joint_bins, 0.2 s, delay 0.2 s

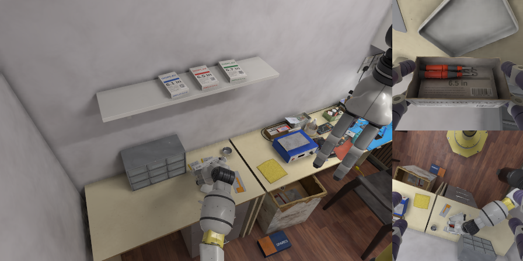R joints 162 17 -114 71 -25 115 144, 443 -148 790, 0 0 -100, 0 100 0, 202, tips 29 -117 235, 29 116 235, -29 116 235, -29 -116 235. L joints 75 1 -72 62 -132 60 134, 988 -168 102, 57 -35 -74, 36 92 -16, 158, tips 29 93 235, 29 -91 235, -29 -91 235, -29 93 234. Torso joints 570. Camera 420 519 1345, 50 -50 -71, -71 -71 1

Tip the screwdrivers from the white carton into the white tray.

128 128 128 128 128 128 128 255 128 128 128 128 128 128 128 128 128 128 128 128 125 132 132 131 133 123 127 181 128 128 128 128 128 128 128 128 128 128 128 128 128
